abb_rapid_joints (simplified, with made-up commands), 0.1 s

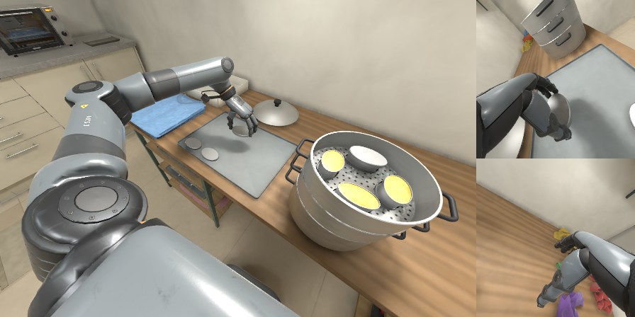R joints 80 138 -63 116 -77 71 -152, 399 -442 309, 0 0 -100, 90 -43 1, 96, tips 17 -13 122, 29 106 123, 6 107 125, -18 107 121. L joints 62 76 -58 87 126 -72 -68, 583 286 83, 1 -3 -100, -7 100 -3, 78, tips 17 1 123, 28 -93 125, 6 -93 124, -13 -42 57. Torso joints 573. Base. Camera 118 38 504, 57 32 -76, 49 -87 0
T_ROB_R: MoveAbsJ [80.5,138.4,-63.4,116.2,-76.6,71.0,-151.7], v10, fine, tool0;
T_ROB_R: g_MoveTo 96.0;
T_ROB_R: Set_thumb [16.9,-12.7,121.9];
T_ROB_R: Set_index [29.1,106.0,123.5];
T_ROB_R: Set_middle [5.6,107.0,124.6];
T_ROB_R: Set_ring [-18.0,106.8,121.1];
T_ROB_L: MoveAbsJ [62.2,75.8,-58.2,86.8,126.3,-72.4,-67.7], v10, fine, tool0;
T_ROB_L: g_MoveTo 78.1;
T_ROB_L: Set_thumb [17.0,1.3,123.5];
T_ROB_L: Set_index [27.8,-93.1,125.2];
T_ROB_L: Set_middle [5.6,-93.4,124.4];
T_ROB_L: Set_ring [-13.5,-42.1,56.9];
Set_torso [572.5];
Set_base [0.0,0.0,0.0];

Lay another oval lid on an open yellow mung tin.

T_ROB_R: Set_thumb [16.8,-12.7,121.9];
T_ROB_L: MoveAbsJ [63.7,80.4,-57.5,98.7,124.4,-64.9,-52.7], v500, fine, tool0;
T_ROB_L: g_MoveTo 63.4;
T_ROB_L: Set_thumb [16.9,-9.0,124.6];
T_ROB_L: Set_index [27.9,-89.9,125.5];
T_ROB_L: Set_middle [5.6,-87.5,124.3];
T_ROB_L: Set_ring [-13.3,-41.8,57.0];
